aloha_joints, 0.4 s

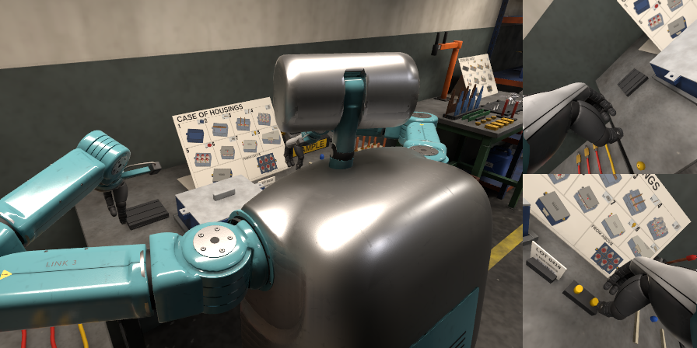R joints 97 63 -89 102 62 -62 47, 583 -325 936, 0 0 -100, 100 -1 0, 26, tips 15 26 124, 21 67 125, 4 68 125. L joints 109 74 -82 129 71 -80 56, 472 294 1031, 1 0 -100, -100 1 -1, 26, tips 15 -26 124, 21 -67 125, 4 -67 125. Torso joints 249. Base. Camera -226 375 1463, 73 -50 -47, -57 -82 0
[1.899, 1.285, -1.435, 2.254, 1.241, -1.388, 0.985, 0.27, 0.015, -0.026, 0.124, 0.021, -0.067, 0.125, 0.004, -0.067, 0.125, 1.695, 1.095, -1.552, 1.788, 1.086, -1.075, 0.824, 0.27, 0.015, 0.026, 0.124, 0.021, 0.067, 0.125, 0.004, 0.068, 0.125, 0.249, 0.000, 0.000, 0.000]

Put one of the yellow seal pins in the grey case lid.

[1.897, 1.302, -1.432, 2.249, 1.248, -1.384, 0.963, 0.27, 0.015, -0.026, 0.124, 0.021, -0.067, 0.125, 0.004, -0.067, 0.125, 1.696, 1.095, -1.552, 1.788, 1.085, -1.076, 0.824, 0.27, 0.015, 0.027, 0.124, 0.021, 0.067, 0.125, 0.004, 0.068, 0.125, 0.249, 0.000, 0.000, 0.000]
